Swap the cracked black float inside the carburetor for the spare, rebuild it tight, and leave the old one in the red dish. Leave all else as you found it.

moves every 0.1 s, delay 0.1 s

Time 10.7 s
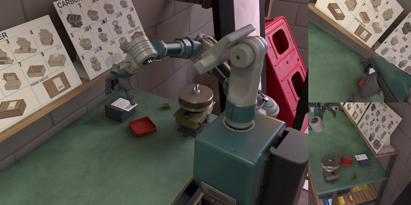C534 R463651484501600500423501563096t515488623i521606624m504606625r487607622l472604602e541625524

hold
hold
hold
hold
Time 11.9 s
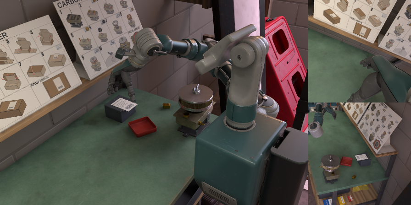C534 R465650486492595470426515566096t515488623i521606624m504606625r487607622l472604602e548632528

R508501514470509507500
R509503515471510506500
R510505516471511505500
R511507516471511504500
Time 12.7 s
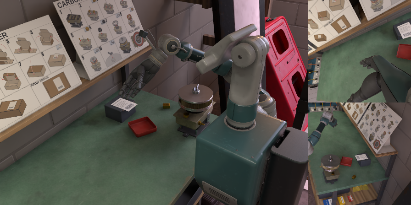C534 R472653497461536415442562553096t515488623i521606624m504606625r487607622l472604602e578655533

R506509507471511499500
R505509506471512498500e525509494
R504509505471511498500e523507494
R502508504471511497500
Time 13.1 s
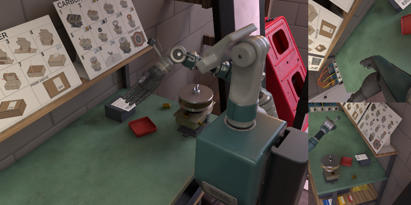C534 R473655501446499416452582530096t515488623i521606624m504606625r487607622l472604602e589661530

R500507503471511497500
R499505503471511497500
R499505504471510497500
R499504505471510496500
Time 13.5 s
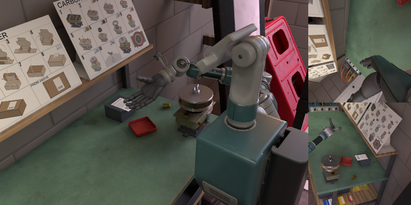C534 R473657504432468434459591498096t515488623i521606624m504606625r487607622l472604602e596665528

R498503506471511496500
R497503506471511496500
R497502507470510497500
R497501508471510497500
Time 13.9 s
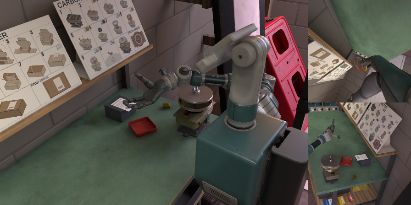C534 R471658508421450465462585465096t515488623i521606624m504606625r487607622l472604602e600668526

R497501509471511496500
R498500510471511496500
R498499511471511496500
R498499512471511496500
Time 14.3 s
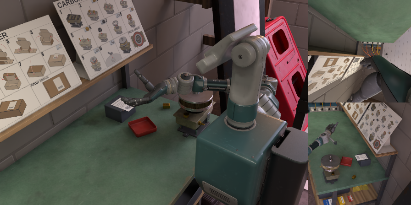C534 R470658515415447502458566437096t515488623i521606624m504606625r487607622l472604602e603670524

R498498512471511497500
R498497512471511497500
R499497513471511497500
R501496514471511496500
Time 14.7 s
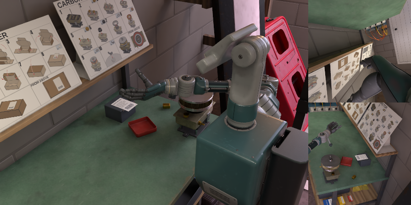C534 R469658523416462537449537422096t515488623i521606624m504606625r487607622l472604602e604670524

R503495514471511496500
R506494515472512496500
R508495516472513495500
R511495516472513495500
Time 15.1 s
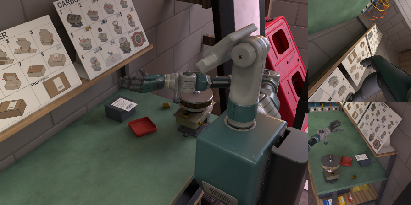C534 R471658531423490563436506423096t515488623i521606624m504606625r487607622l472604602e604664525

R513495516472513494500
R517496516473514494500
R521496516473514494500
R525497517473515495500
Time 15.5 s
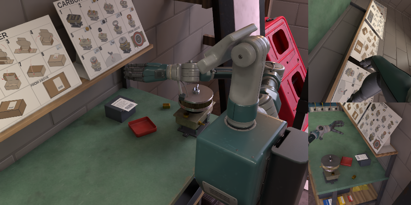C534 R478658539439526575421484441096t515488623i521606624m504606625r487607622l472604602e607655526

R529498517473516495500
R532500517473516495500
R535500517474517495500
R537502516475518496500
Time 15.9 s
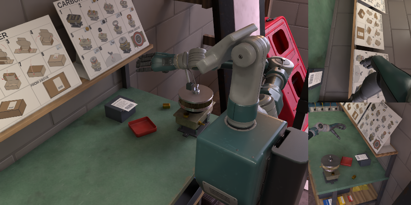C534 R492659548460560570408472471096t515488623i521606624m504606625r487607622l472604602e613650524

R539503515475519496500
R541505515475519496500
R541505514476519497500
R542506512477520498500
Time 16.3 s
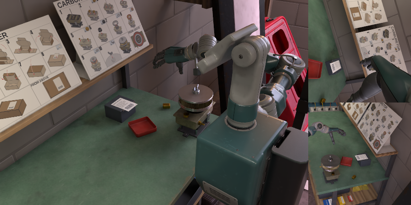C534 R510662554482585550404474509096t515488623i521606624m504606625r487607622l472604602e620646519

R542506510477520498500
R540506508479519498500
R536505506482517499500
R531505505485516499500
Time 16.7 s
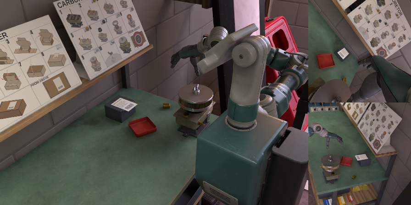C534 R529665558495597523411485543096t515488623i521606624m504606625r487607622l472604602e628642514

R528505504487514499500
R525505502488512499500
R523503502489511499500
R514501500494507499500
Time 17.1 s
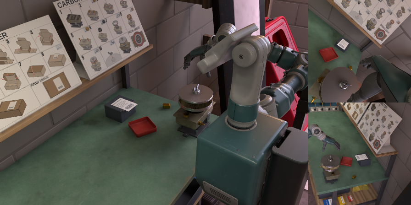C534 R541668560499600504422497562096t515488623i521606624m504606625r487607622l472604602e632640510

R504500499
R499500498500500500500
hold
hold
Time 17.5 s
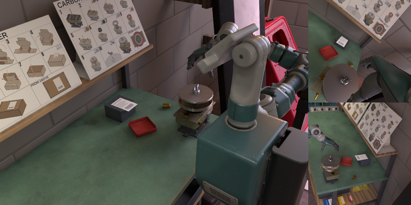C534 R543668560500600500424500565096t515488623i521606624m504606625r487607622l472604602e633640509

hold
hold
hold
R500498497
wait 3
Rm500499500
Ri498500500m500485500r500492501l500499501
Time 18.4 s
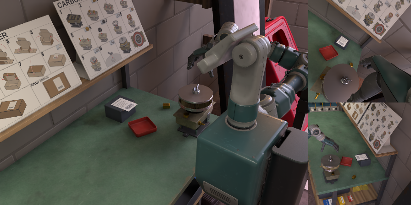C534 R543668560500600500424500565096t515488623i521606624m504606625r487607622l472604602e633639509

Ri496500500m500453485r500462496l502480507
Ri495500500m501445465r502437471l505448498
Rm502459453r502447450l507438471
Ri498500500m502483465r502475452l505460452
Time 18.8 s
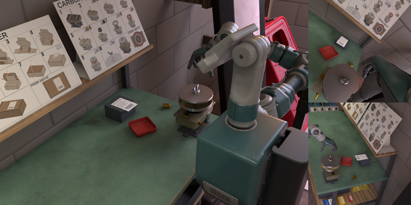C534 R543668560500600500424500565076t515488623i517605624m505553600r488552605l475564607e633639509

Rr501496474l502487464
Rl500500483
Rr500500498
R500505498t500505501i500495501r500500498l500501497
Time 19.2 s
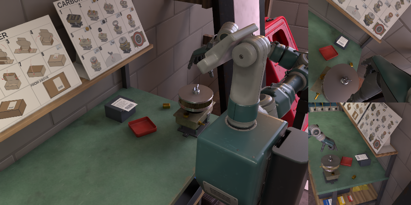C534 R543668560500600500424500565072t515488623i515605624m506543575r490540568l478538562e633639509

R500516498t500511502i500489502
R500522498t500512501i500488501
R500521499t500513500i500487500
R500515499t500510500i500489500
